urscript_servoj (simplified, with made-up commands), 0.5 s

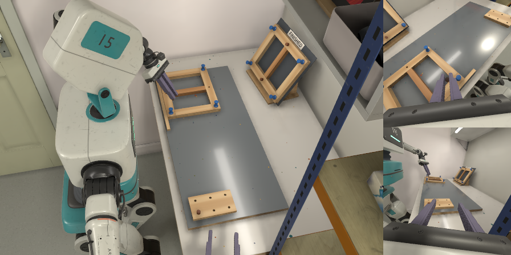R joints -3 91 -29 91 -2 70 -119, 389 -323 128, 25 95 -21, 97 -25 0, 70. L joints 66 121 -79 141 -78 42 -20, 316 350 112, 45 -32 -83, -57 -82 0, 13. Torso joints 321. Base. Camera 213 -773 1230, 10 63 -77, 99 -16 0
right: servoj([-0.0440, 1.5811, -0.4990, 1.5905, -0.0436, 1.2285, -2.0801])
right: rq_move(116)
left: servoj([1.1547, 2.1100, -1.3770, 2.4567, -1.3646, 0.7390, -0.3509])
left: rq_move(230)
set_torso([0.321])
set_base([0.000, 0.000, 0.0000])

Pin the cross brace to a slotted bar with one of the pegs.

right: servoj([-0.0438, 1.5864, -0.4984, 1.5936, -0.0401, 1.2277, -2.0788])
left: servoj([1.2007, 2.3229, -1.5795, 2.4488, -1.2557, 0.6995, -0.6597])
left: rq_move(255)
set_torso([0.319])
set_base([0.000, 0.000, -0.0002])
